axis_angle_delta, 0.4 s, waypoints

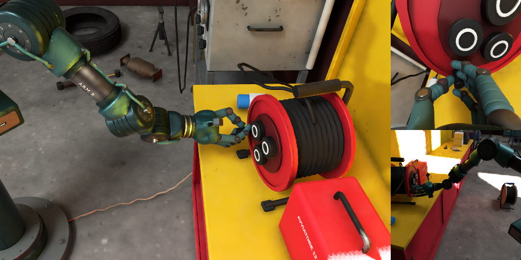R 701 559 818, 53 80 -27, 56 -57 -60, 7, tips 0 -12 141, 35 -1 144, 12 9 146, -12 18 149, -35 -1 144. Camera 1046 -59 1501, -45 55 -71, 75 66 3

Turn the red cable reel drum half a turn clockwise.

position: -0.4 0.3 5.2; rotation: 0.53 0.81 -0.26 25.1; gripper: 0.1; thumb: 0.0 0.6 -0.1; index: 0.0 0.0 0.0; middle: 0.0 -0.8 -0.3; ring: 0.0 -2.0 -0.9; little: 0.0 0.0 0.0
